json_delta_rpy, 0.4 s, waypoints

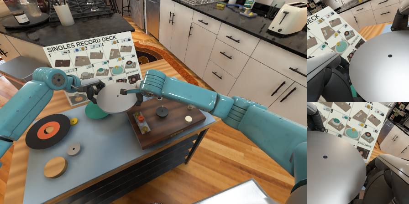R 556 -81 108, 6 25 -97, 97 -24 0, 10, tips 17 29 106, 18 65 108, 6 44 74. L 614 70 111, -12 -22 -97, -88 48 0, 10, tips 17 -29 107, 17 -65 108, 6 -43 74. Base. Head -18 49. Camera 143 -24 560, 63 -20 -75, -30 -95 0

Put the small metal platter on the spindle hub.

{"right": {"position": {"x": -45.5, "y": -57.3, "z": 12.8}, "rotation": {"roll": 0.2, "pitch": 0.2, "yaw": -8.2}, "grip": 0.09, "thumb": {"thumb_x": 1.4, "thumb_y": 0.6, "thumb_z": -0.3}, "index": {"index_x": -0.6, "index_y": -0.6, "index_z": 0.3}, "middle": {"middle_x": 0.8, "middle_y": 0.2, "middle_z": -0.3}}, "left": {"position": {"x": -25.1, "y": -68.7, "z": 11.7}, "rotation": {"roll": 0.0, "pitch": 0.1, "yaw": -8.3}, "grip": 0.09, "thumb": {"thumb_x": 1.5, "thumb_y": -0.9, "thumb_z": -0.3}, "index": {"index_x": -0.1, "index_y": 0.4, "index_z": -0.1}, "middle": {"middle_x": -0.1, "middle_y": -0.1, "middle_z": 0.7}}, "base": {"forward": 0.0, "left": 0.4, "turn_left": 0.0}, "head": {"pan": 0.5, "tilt": -0.1}}
